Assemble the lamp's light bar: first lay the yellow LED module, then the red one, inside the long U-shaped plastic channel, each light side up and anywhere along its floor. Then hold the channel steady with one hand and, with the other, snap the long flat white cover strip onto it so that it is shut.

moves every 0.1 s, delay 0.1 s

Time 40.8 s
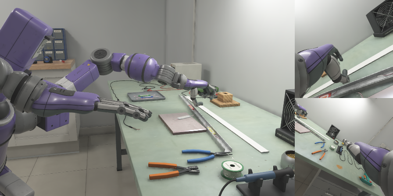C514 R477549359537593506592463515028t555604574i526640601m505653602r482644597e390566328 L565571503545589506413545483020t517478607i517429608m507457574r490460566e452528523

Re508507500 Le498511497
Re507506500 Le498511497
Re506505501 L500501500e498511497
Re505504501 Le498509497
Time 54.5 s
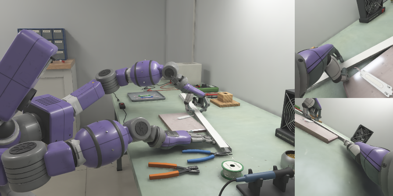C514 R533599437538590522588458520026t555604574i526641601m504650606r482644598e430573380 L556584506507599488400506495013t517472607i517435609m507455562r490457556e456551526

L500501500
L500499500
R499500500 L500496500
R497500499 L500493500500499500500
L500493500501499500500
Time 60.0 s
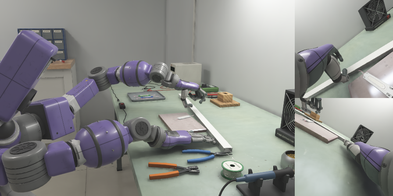C514 R533599436538590522588458520026t555604574i526641601m504649606r482644597e430573380 L555576507534594503406534493017t517475607i517431608m507457574r490460566e446549533

R500501500m499499501 Lt513493502i500493503m499500506r500500501
Lt536476500i500469509m498490532r500501515
Rm500500501 Lt546458489i504444501m497447550r497475547
Lt534445475i507444489m498403527r493423546
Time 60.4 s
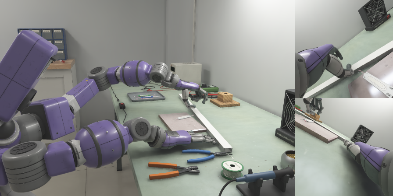C514 R533599437538590522588458520026t555604574i526641601m504649606r482644597e430573380 L555576507534594503406534493015t544461610i516409617m505453598r490462578e446549533

Rm501500501 Lt505444467i509461481m500405492r493403515
Lt490461474i506486490r496428485
Rm501499501 Lt490482486i503494494m501489492
Rm501500499 Lt498500501i498508508m500505504r500491492
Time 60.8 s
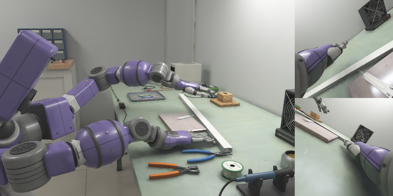C514 R533599436538590522588458520027t555604574i526641601m505650606r482644597e430573380 L555576507534594503406534493029t562399574i526360601m504349605r483363605e446549533

Rm500503495 Lt497514511i491537524m499546520r501518512
Rm499503495 Lt488528515i491571527m500589501r504571514
Rm499500499 Lt476540509i496576514m502590463r507595480
Rm499498503 Lt468542496i500553500m503553454r506570452
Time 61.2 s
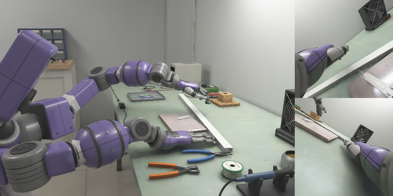C514 R533599436538590522588458520028t555604574i526641601m504652602r482644597e430573380 L555576507534594503406534493000t551418587i516413628m504426620r485412620e446549533

Lt476530492i500522497r504526455
Lt487516495m500503492
Rm500499501 Lt495504498i500502500m500501494r500500493
L500501500t498503499i501504499m500500495
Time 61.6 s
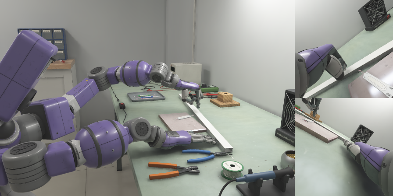C514 R533599436538590522588458520027t555604574i526641600m504651605r482644597e430573380 L555576507534594503406534493000t523454581i517448626m506457579r490460568e446549533

L501504500t498502499
Rm501498502 L501507499499501500500
Rm501499502 L500509499
Rm501498502 L499508500
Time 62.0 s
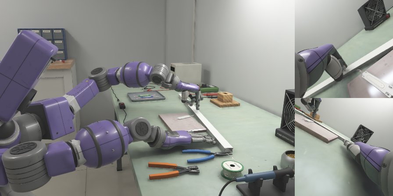C514 R533599436538590522588458520026t555604574i526641600m504650605r482644597e430573380 L555578507534594502406534494000t521456580i517452625m506457575r490460566e447550533

R501500500 L499506500
L499505500
R501501501m500498501 L500504500
R501501500 L500504500
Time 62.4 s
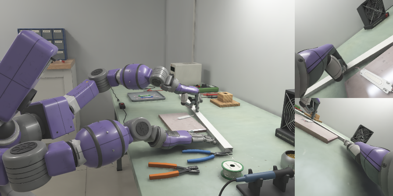C514 R533599436538590522588458520026t555604574i526641600m505649606r482644597e430573380 L554580507534594502406534494000t521456580i517451625m506457575r490460566e446551534

Rm499499501 L500504500
Rm499500501 Li500501500
Rm499499502
Rm499500501 Li500502499
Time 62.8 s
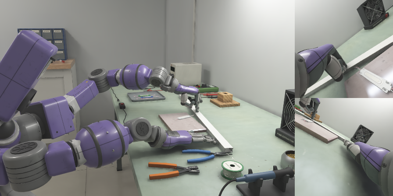C514 R533599437538590522588458520026t555604574i526641600m504649606r482644597e430573381 L554580507534594502406534494000t521456580i517451625m506457575r490460566e446552534

R501501500
R501502500m499501499 L500506500i500503499
R501503500m499502498 L500508501i500505498
R501503500m499502497 L500510501i501506498
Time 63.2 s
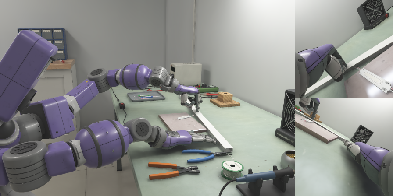C514 R533599437538590522588457520026t555604574i526641600m504649607r482644597e430573381 L554580507535594502406535494000t521456580i517450625m506457575r490460566e446552534

R502503500m499502496 L500512501i500504499
R502503500m499503495 L500514500
R502503500m499502497 L501515501i500505498
R502503500m499501499 L501516501
